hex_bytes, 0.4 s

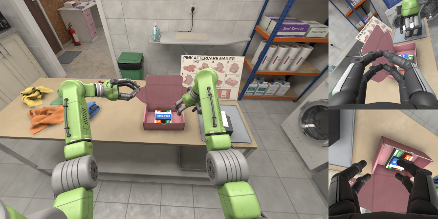R 112 539 516, -19 94 28, -92 -7 -38, 68, tips 18 -46 147, 18 39 147, -18 38 146, -18 -40 147. L -138 422 537, 82 34 46, 23 54 -81, 0, tips 18 6 146, 18 -7 146, -18 -6 146, -18 7 146. Base. Head 0 46. Camera 1514, 0 72 69, 100 0 0

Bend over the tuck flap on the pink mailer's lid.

66B63C7456B7694529AB48008BC8008007A18018007AD802800860801993487AC17DC8157FDFFF800800800800800800800800800800800800800800800800800
